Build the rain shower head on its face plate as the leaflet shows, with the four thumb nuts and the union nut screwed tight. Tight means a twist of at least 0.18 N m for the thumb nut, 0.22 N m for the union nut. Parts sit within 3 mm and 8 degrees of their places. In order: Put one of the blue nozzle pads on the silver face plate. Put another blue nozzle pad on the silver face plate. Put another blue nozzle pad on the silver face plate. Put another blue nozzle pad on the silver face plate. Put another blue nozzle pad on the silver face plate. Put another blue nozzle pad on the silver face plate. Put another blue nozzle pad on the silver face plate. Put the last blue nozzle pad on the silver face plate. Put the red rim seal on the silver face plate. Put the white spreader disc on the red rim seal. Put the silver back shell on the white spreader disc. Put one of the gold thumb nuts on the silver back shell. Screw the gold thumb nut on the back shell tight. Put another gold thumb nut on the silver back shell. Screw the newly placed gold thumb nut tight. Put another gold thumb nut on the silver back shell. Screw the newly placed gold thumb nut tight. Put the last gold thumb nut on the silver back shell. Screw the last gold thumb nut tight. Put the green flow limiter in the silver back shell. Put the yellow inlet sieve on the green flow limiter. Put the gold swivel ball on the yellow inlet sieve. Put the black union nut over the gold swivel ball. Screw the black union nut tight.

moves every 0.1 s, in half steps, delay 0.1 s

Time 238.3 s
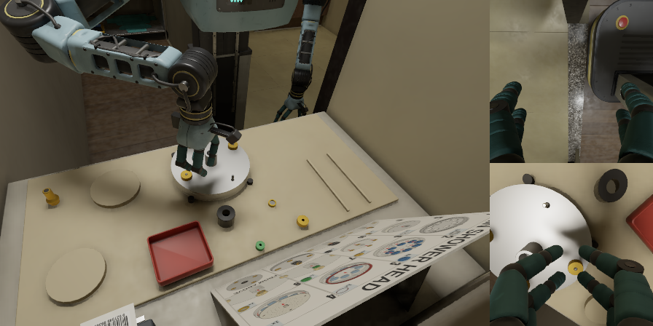C547 R486613351500600501473501404018t519483631i519517631m481516631r481484631e414556375 L567694502500600500409500458111t519566631i519434631m481434631r481566631e570570536

R612508458499376499500
R612510458499376499500
R614512456499376499500
R614512456497376497500
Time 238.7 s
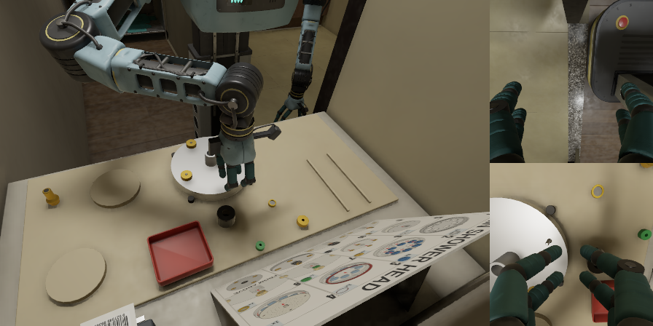C547 R505615343500600502545501411020t519482631i519518631m481518631r481482631e433559367 L568694502500600500409500458111t519566631i519434631m481434631r481566631e570570536

R612512458497376497500
R612512458497376497500
R609512458497378497500
R602510460497386497500
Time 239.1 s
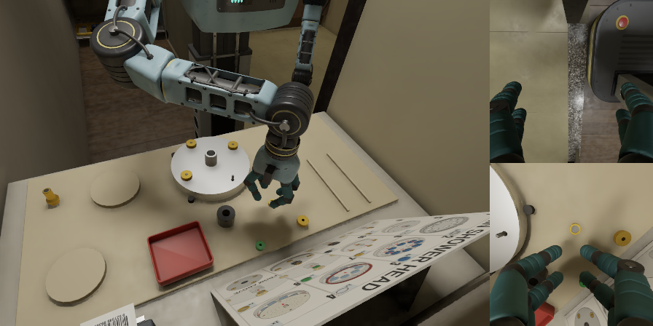C547 R525617335499600502594501465020t519482631i519518631m481518631r481482631e455558364 L568694502500600500409500458111t519566631i519434631m481434631r481566631e570570536

R590510465497398497500
R569512473497422497500
R549512482497446497500
R525508490496470499500
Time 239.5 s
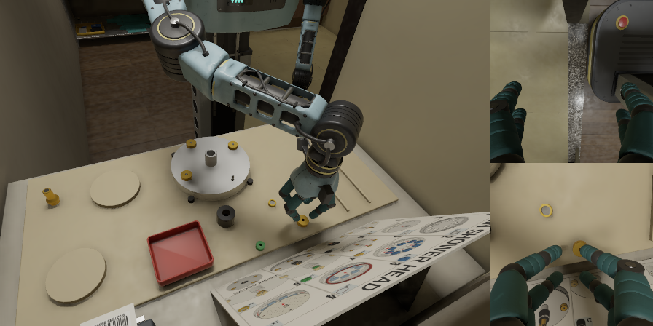C547 R542619329499600502596500527020t519482631i519518631m481518631r481482631e478554369 L568694502500600500409500458111t519566631i519434631m481434631r481566631e570570536

hold
hold
hold
hold
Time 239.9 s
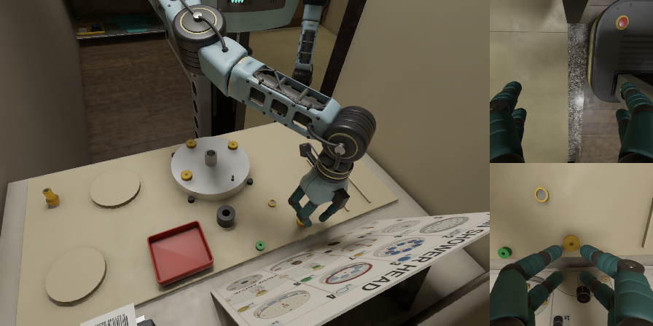C547 R545620327500600501592500540020t519482631i519518631m481518631r481482631e484553372 L568694502500600500409500458111t519566631i519434631m481434631r481566631e570570536

hold
hold
R497500500
hold
R496500502
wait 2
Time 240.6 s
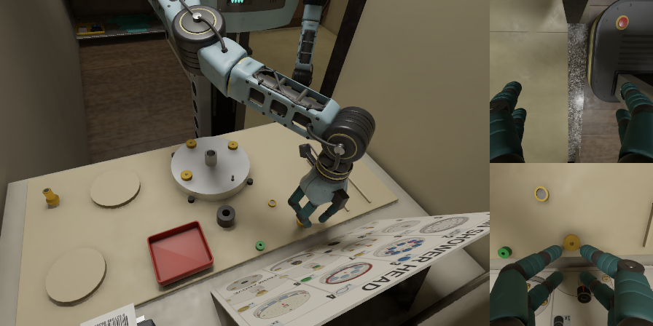C547 R545620327500600500592500539020t519482631i519518631m481518631r481482631e484554372 L568694502500600500409500458111t519566631i519434631m481434631r481566631e570570536

hold
R495520509
R493540517
R493552517
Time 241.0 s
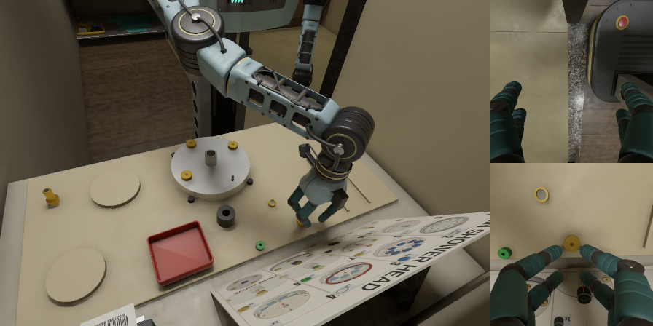C547 R545621328500600500592500539020t519482631i519518631m481518631r481482631e484554372 L568694502500600500409500458111t519566631i519434631m481434631r481566631e570570536

R492548512
R495536506
R497526503t500504500i500495500m500495500r500504500
R499514501
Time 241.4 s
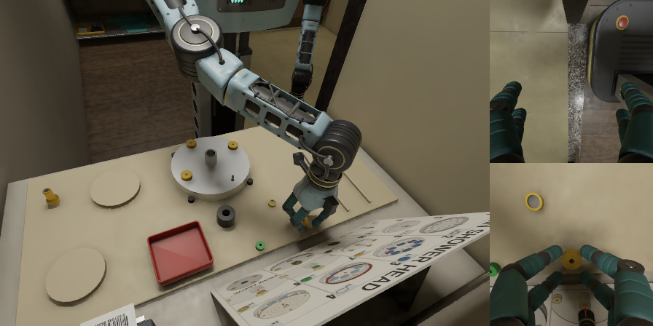C547 R544629330500600500592500539020t519482631i519518631m481518631r481482631e483558373 L568694502500600500409500458111t519566631i519434631m481434631r481566631e570570536

Rt500505500i500495500m500494500r500504500
R499502501t500505500i500495500m500494500r500504500
Rt500505500i500495500m500494500r500504500
Rt500505500i500495500m500494500r500504500
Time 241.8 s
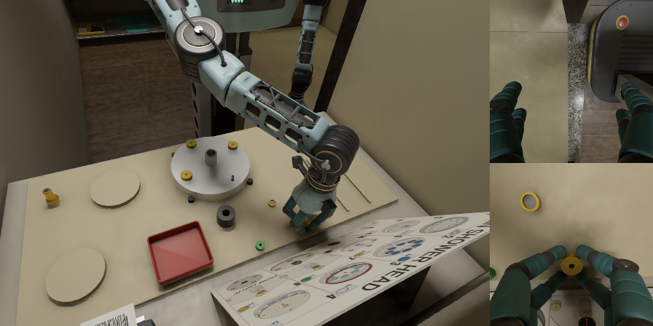C547 R544631330500600500592500539009t519487631i519512631m481512631r481486631e484559374 L568694502500600500409500458111t519566631i519434631m481434631r481566631e570570536

Rt500505500i500494500m500494500r500504500
Rt500505500i500494500r500504500
R497496500t500504500i500499499r500505500
R497486500t500502499i500496498m500496498r500503499
